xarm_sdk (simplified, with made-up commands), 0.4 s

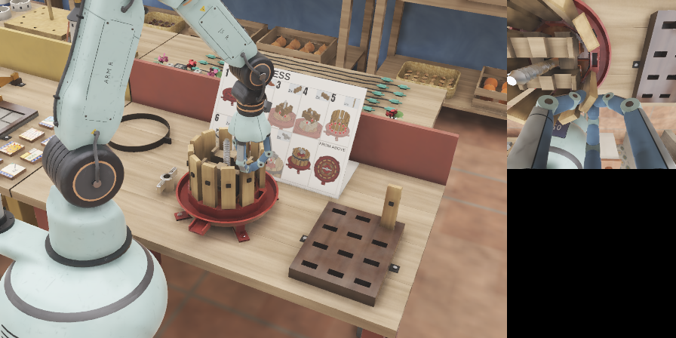R 318 -177 187, 1 1 -100, -50 -87 -1, 8, tips 0 -17 146, 6 7 142, -6 7 143. Base. Camera -660 -647 946, 74 35 -58, 44 -90 2
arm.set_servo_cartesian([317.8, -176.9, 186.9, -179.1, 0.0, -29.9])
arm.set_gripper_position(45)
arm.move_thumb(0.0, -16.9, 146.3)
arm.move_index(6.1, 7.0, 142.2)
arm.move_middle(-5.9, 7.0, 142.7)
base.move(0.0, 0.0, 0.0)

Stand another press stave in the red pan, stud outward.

arm.set_servo_cartesian([317.8, -176.9, 182.0, -179.1, -0.1, -29.9])
arm.set_gripper_position(0)
arm.move_thumb(0.0, -13.8, 144.7)
arm.move_index(5.7, 4.6, 141.3)
arm.move_middle(-5.4, 4.6, 141.7)
base.move(-0.1, 0.1, 0.0)
